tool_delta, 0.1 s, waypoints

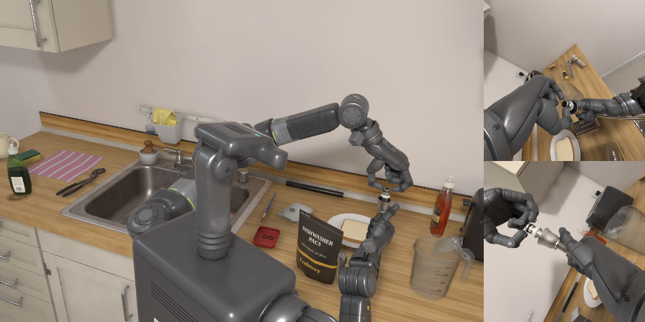R 352 622 969, -19 -26 95, 98 -6 18, 0, tips 64 97 78, 23 43 57, 5 43 52, -12 41 46, -28 38 49. L 373 535 922, 3 100 2, -95 2 32, 9, tips 18 -30 107, 18 -64 108, 6 -43 74, -10 -40 66, -22 -39 60. Base. Camera 865, 1 45 90, 100 -2 0

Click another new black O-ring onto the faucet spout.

R500500500499499499500t501499501i500502499m500503501r500502500l500501499 L500501499501500500499t500501499i500500500m500500500r500500500l501500500 B500500500
